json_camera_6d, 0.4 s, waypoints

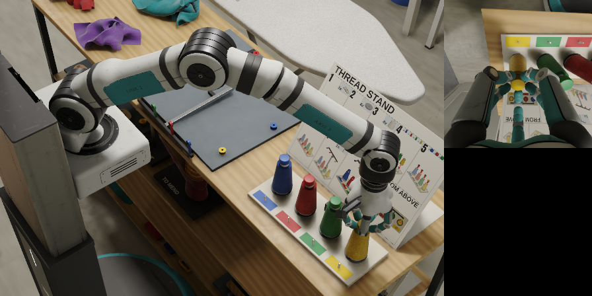R 331 177 1561, 0 67 74, 25 -72 65, 28, tips 0 -21 146, 20 -6 146, 13 17 147, -13 19 146, -21 -7 146. Base. Camera 2259, 0 -67 -74
{"arm": {"position": [0.331, 0.177, 1.561], "rotation": [-0.969, -0.180, 0.168, 0.247, -0.716, 0.653], "gripper": 0.028, "thumb": [0.000, -0.021, 0.146], "index": [0.020, -0.006, 0.146], "middle": [0.013, 0.017, 0.147], "ring": [-0.013, 0.019, 0.146], "little": [-0.021, -0.007, 0.146]}, "base": [0.000, 0.000, 0.000]}

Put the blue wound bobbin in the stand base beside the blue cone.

{"arm": {"position": [0.331, 0.177, 1.561], "rotation": [-0.969, -0.178, 0.168, 0.245, -0.719, 0.650], "gripper": 0.038, "thumb": [0.000, -0.027, 0.147], "index": [0.025, -0.008, 0.147], "middle": [0.016, 0.022, 0.146], "ring": [-0.016, 0.023, 0.147], "little": [-0.026, -0.008, 0.147]}, "base": [0.000, 0.001, 0.000]}
